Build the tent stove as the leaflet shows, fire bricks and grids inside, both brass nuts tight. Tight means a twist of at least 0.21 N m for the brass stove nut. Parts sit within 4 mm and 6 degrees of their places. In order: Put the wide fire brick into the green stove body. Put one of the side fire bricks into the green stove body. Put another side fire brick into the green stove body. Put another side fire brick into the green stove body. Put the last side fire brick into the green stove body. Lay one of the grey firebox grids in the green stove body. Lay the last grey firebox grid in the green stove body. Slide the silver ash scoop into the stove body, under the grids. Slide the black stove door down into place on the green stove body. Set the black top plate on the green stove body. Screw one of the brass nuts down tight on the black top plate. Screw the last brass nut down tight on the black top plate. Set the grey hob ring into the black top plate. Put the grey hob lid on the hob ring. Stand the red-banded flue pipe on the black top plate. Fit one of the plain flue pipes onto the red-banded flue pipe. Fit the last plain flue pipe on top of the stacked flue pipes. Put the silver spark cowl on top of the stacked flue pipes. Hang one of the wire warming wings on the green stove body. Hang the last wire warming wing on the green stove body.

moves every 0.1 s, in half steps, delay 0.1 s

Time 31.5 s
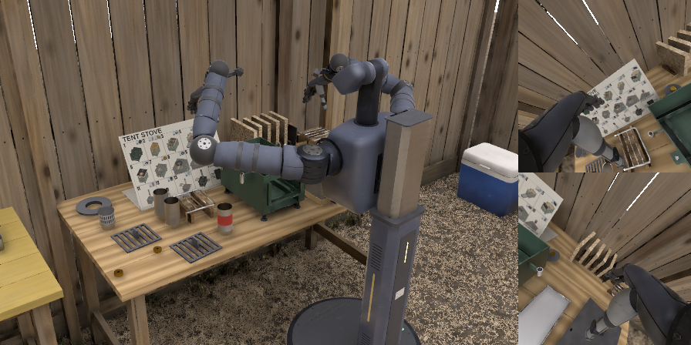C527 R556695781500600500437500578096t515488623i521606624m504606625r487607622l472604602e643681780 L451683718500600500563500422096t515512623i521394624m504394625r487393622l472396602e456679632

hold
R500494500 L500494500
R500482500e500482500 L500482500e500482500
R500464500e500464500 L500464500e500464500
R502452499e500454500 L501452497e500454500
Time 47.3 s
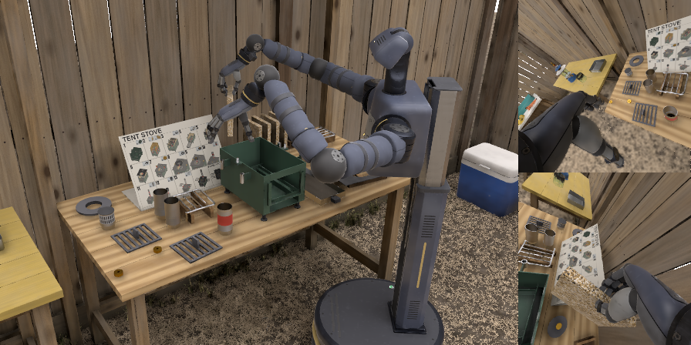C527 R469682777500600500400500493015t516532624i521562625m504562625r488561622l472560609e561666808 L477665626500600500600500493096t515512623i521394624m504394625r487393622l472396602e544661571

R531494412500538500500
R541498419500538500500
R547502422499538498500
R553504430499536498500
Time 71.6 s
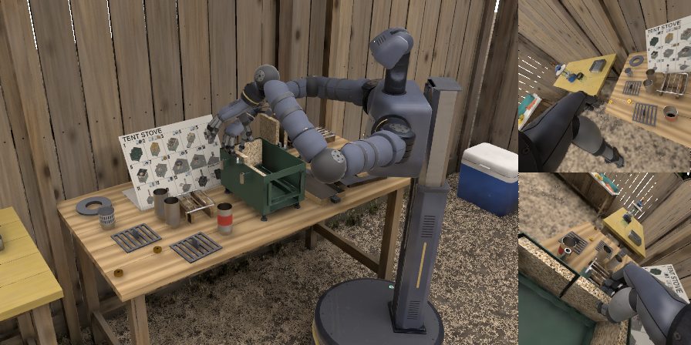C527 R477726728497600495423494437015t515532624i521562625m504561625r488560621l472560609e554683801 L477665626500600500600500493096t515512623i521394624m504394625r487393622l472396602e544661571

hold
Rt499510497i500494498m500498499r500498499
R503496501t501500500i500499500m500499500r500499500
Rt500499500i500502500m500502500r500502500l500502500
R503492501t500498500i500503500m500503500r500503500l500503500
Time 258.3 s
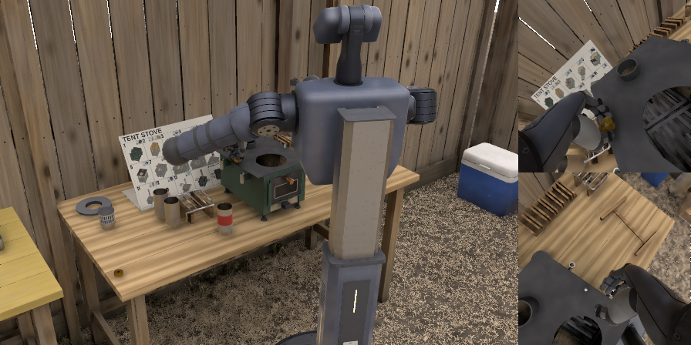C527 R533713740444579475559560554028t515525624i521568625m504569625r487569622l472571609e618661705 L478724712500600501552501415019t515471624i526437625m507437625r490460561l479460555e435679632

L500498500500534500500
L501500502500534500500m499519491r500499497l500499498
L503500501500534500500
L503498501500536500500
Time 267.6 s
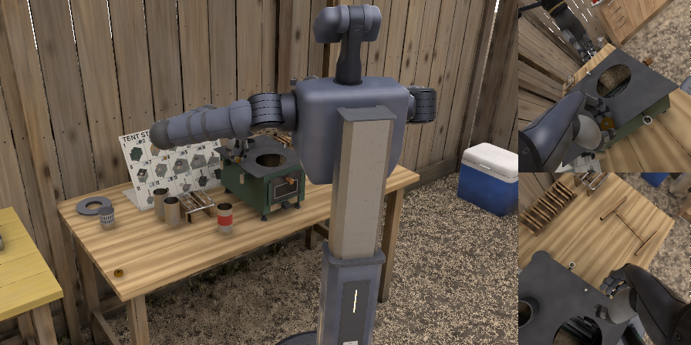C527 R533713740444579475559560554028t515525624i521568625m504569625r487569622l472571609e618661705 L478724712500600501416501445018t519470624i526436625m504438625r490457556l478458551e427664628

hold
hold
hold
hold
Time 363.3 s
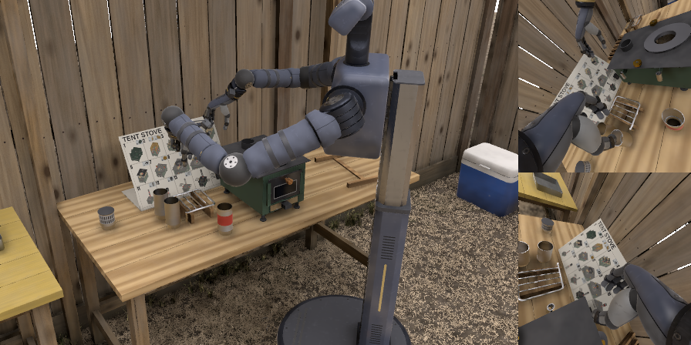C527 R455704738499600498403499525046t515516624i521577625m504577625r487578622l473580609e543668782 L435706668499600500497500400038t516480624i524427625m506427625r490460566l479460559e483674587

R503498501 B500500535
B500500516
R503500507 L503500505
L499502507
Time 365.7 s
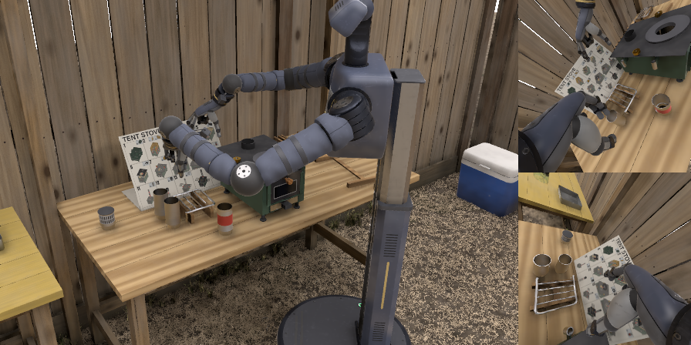C527 R447705725499600499401499512090t515496624i524601626m506601625r490540567l478539560e530668778 L434707652499600500508500400038t516480624i524427625m506427625r490460566l479460559e490674577

R495526540500470500500t500512500i500489500m500488500
R500530547500464500500t500514500i500489500m500488500
R504530551500462500500t500513500i500489500m500488500
R510532555500462500500t500504500i500489500m500488500
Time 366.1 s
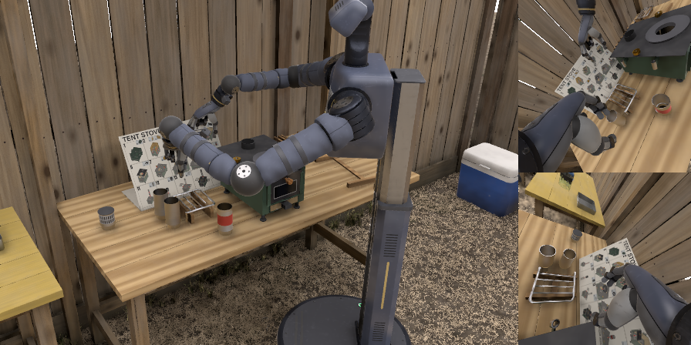C527 R446710733500600499401500490057t515513625i524586626m506585625r491540566l478539560e536666782 L434707652499600500508500400038t516480624i524427625m506427625r490460566l479460559e490674577

R518532556501462502500t500502500i500490500m500495500
R525532557501462502500t500502500i500495500m500495500
R530532559500464500500t500502499m500498499
R534534563500464500500t501511498i500495499m500493498r500500498l501501498
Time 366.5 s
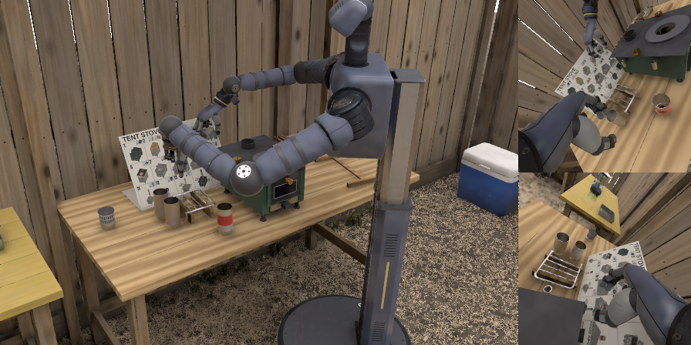C527 R449717745500600499407499462040t515519625i524574626m506575626r491540566l478539560e544663786 L434707652499600500508500400038t516480624i524427625m506427625r490460566l479460559e490675577

R540536565501462502500t500502500i500497500m500498500r499500500l501500500
R546538564501460502500t500507499i500495499m500496500r500500498l500500499
R551540566500460500500t499495501i500502500m500502501r500500501l500500501
R559542567500462500500
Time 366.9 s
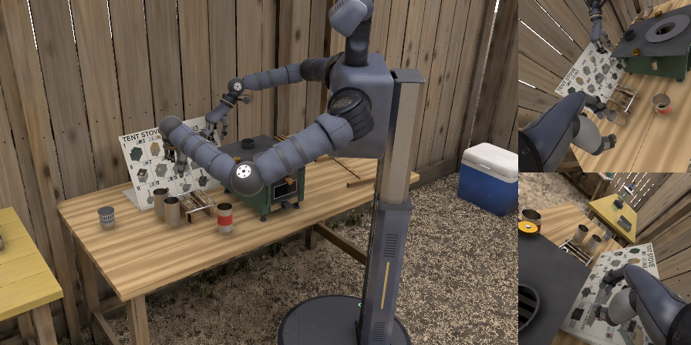C527 R458725759500600499421499439030t515525624i524570625m506570625r490540565l479539559e552662789 L434707652499600500508500400038t516480624i524427625m506427625r490460566l479460559e490675577

R564542569501462502500
R568542569501462502500
R570546569502464499500
R561562559502468499500
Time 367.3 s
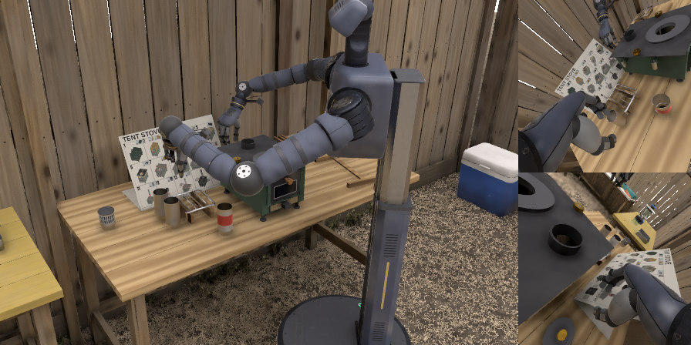C527 R471734774499600499441499419035t515521624i524572625m506572625r490540566l479539560e557662790 L434707652499600500508500400038t516480624i524427625m506427625r490460566l479460559e490675577

R548578546500474500500e490528489
R529588528500484500500
R512590512502492499500
R504576500
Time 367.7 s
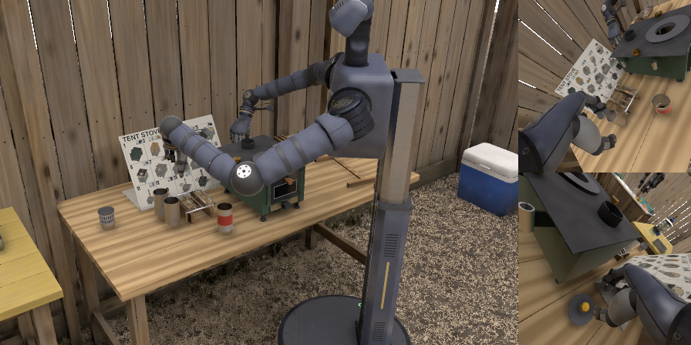C527 R481750784499600499457498410036t515521624i524572625m506572625r490540566l479539560e556668788 L434707652499600500508500400038t516480624i524427625m506427625r490460566l479460559e490675577

R502552499
R500526500
R500508500
hold
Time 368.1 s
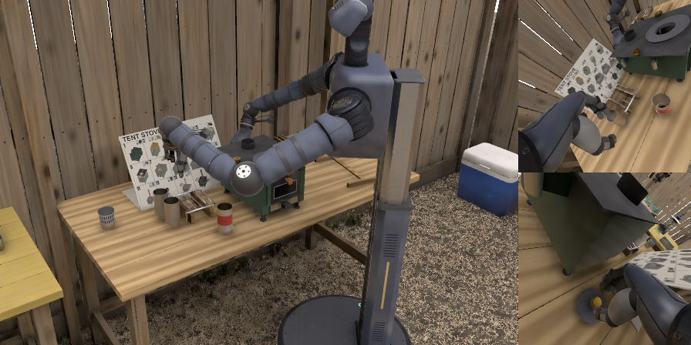C527 R482762785500600499458499409036t515521624i524572625m506572625r490540566l479539560e552675784 L434707652499600500508500400038t516480624i524427625m506427625r490460566l479460559e490675577

hold
hold
hold
R500498500
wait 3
R495512503
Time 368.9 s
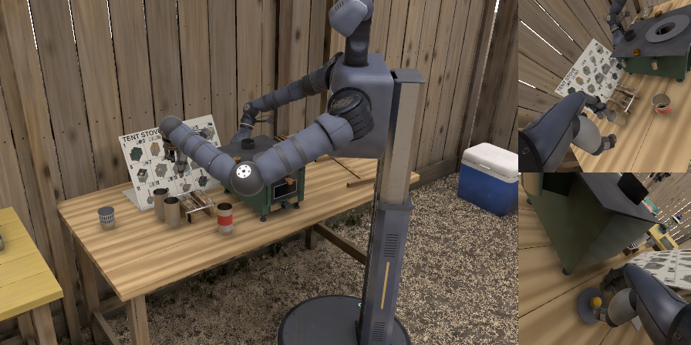C527 R482762785500600500458499409036t515521624i524572625m506572625r490540566l479539560e552675784 L434707652499600500508500400038t516480624i524427625m506427625r490460566l479460559e490675577

R489526505
R490532502
R496532502502500499500
R500528500
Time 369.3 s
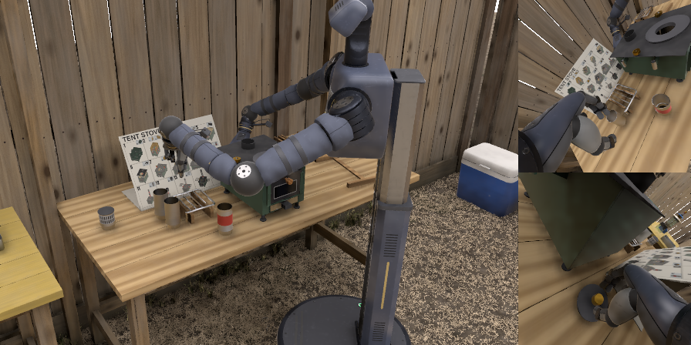C527 R480767785500600499458499409036t515521624i524572625m506572625r490540566l479539560e548679781 L434707652499600500508500400038t516480624i524427625m506427625r490460566l479460559e490675577

R500524500
R500514500
hold
hold
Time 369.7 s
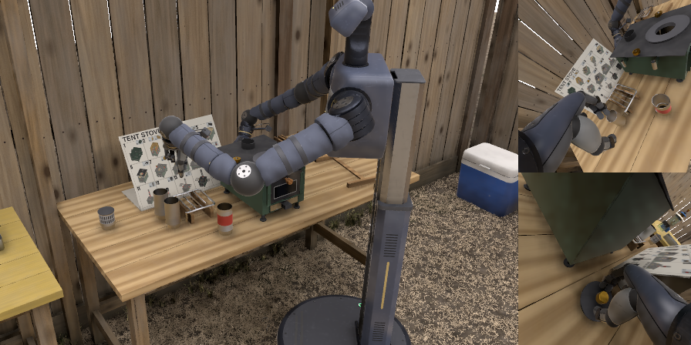C527 R480771785500600500458500409036t515521624i524572625m506572625r490540566l479539560e545682778 L434707652499600500508500400038t516480624i524427625m506427625r490460566l479460559e490675577

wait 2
Rt500505500i500497500m500496500
Rt500512500i500489500m500488500
Ri500489500
Rt501504499i500499500m500498499
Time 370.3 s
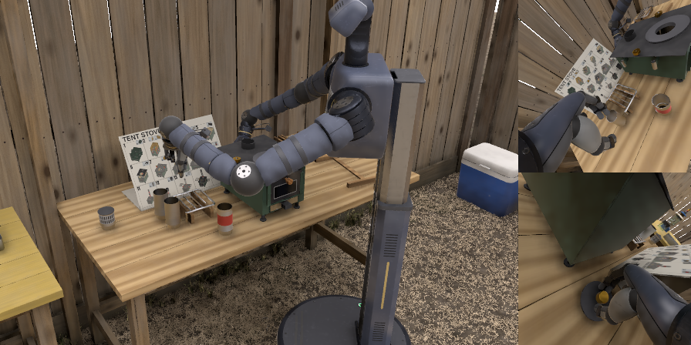C527 R480771785500600500458500409022t515528625i524566625m506564626r490540566l479539560e545682778 L434707652499600500508500400038t516480624i524427625m506427625r490460566l479460559e490675577

Rt502515495i499496498m500495497r500500498l500500498
Rt503528489i498489496m499489494r500500497
R499498498t504533485i498484494m499484492l501500497
R499480498m499484492r500500497
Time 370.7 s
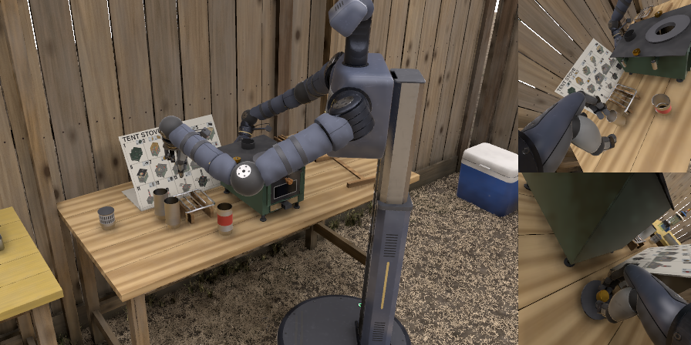C527 R480771786500600500458500409016t515533623i523564625m506563624r490540564l479539558e545682778 L434707653499600500508500400038t516480624i524427625m506427625r490460566l479460559e490675577

R500458500t503529487m500484493r500500497l501501498
R501430502t502523491i498487496m500487495r500500497l500500498e531454536
R500408500r500500497l500500498e535440541
R498394496500498500500t502525489i497486495m500486494r500500497l500500498e533438537
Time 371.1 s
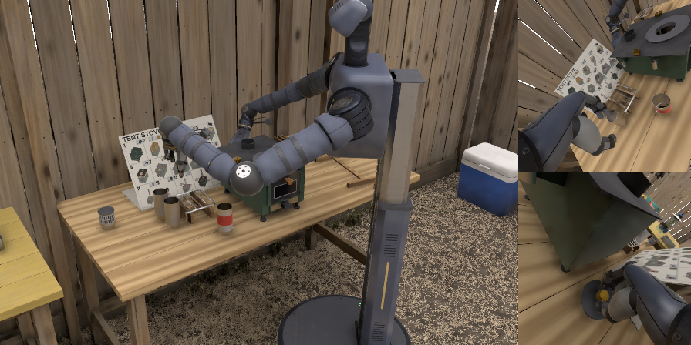C527 R480761786500600500458500409015t515533623i524564625m506563625r490540561l479540555e549677782 L434707653499600500508500400038t516480624i524427625m506427625r490460566l479460559e490674577

R495390489500496500500t502527489l500501498e528442531
R488392479500490500500i497485495r500501498l500501498e515450522
R480396467500482500500t502526489i498486495l500501498e500460513
R476400458500478500500
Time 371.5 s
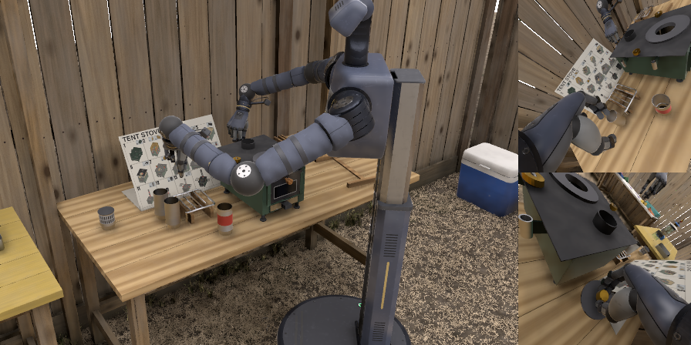C527 R478738782500600501463501407015t515533624i524563625m506563625r491540558l479541552e555664789 L434707653499600500508500400038t516480624i524427625m506427625r490460566l479460559e490674577

R473404453502476499500t502525490i498487495m499487494r499501499l500501499
R474406446502472499500
R479412437502470499500t501524491i497488496m499487495r499501499
R491426425502466499500
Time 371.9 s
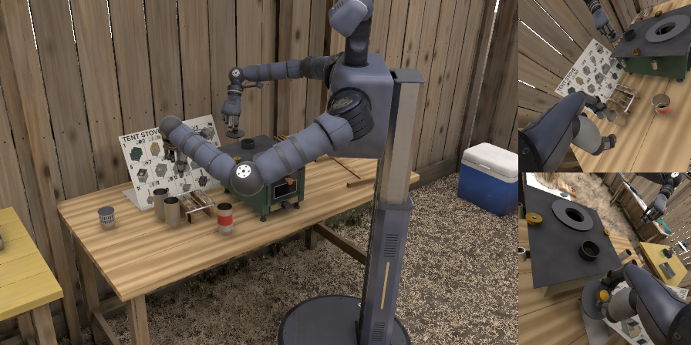C527 R473718772500600502482502402015t515533624i524563625m506563625r490541557l478542551e552659790 L434707653499600500508500400038t516480624i524427625m506427625r490460566l479460559e490675577

R502442415502464499500
R516460404502464499500t502523491r500502499
R531476401503464501500m500488494
R541486401503464501500t502522492e492500497
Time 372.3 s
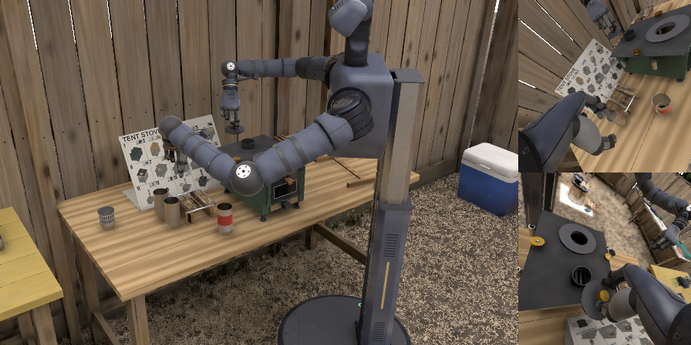C527 R475707753499600505509505401015t514533624i523564625m505563625r490543556l478542551e546659788 L434707652499600500508500400038t516480624i524427625m506427625r490460566l479460559e490674577

R551492403502464499500
R561496409502466499500t502522491m501488495
R569502416500468500500
R578508426500470500500
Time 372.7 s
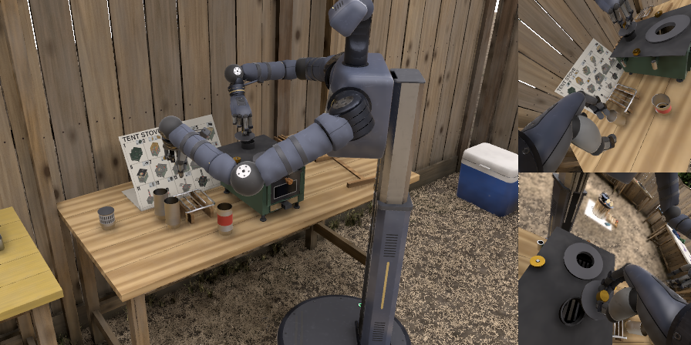C527 R486706733497600507535507406015t514533624i523563625m506563625r490543556l478542551e545660787 L434707652499600500508500400038t516480624i524427625m506427625r490460566l479460559e490674577

R583516432501472502500
R581522442501476502500
R572524451500480500500t502524491
R551526467500486500500
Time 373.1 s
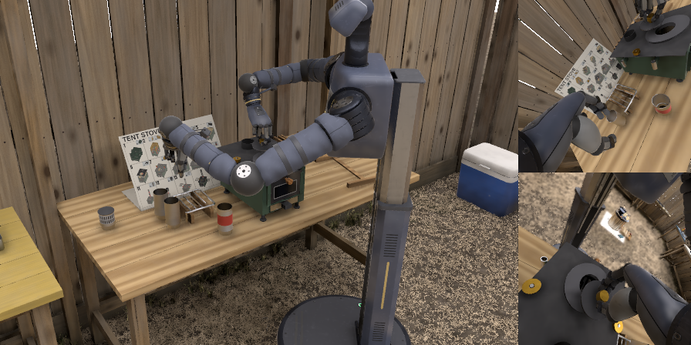C527 R504710719495600507552509415015t514533624i523563625m506563625r490543556l478542551e547662788 L434707652499600500508500400038t516480624i524427625m506427625r490460566l479460559e490674577

R530524479500490500500
R514514491
hold
hold
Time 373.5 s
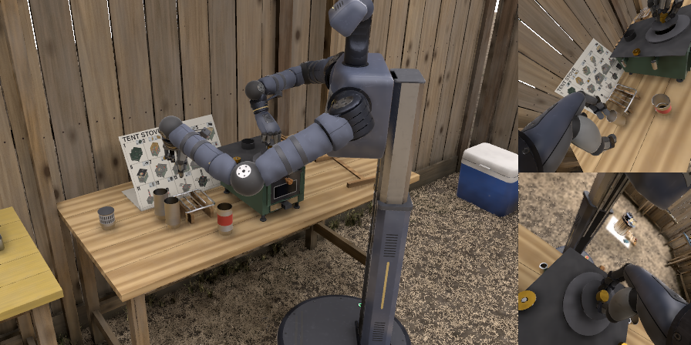C527 R509715715494600507558509419015t514533624i523563625m506563625r490543556l478542551e548664787 L434707652499600500508500400038t516480624i524427625m506427625r490460566l479460559e490674577

hold
R498504501501500497500
R496510502500500496500t502523491
R497514499500500496500
R499512498
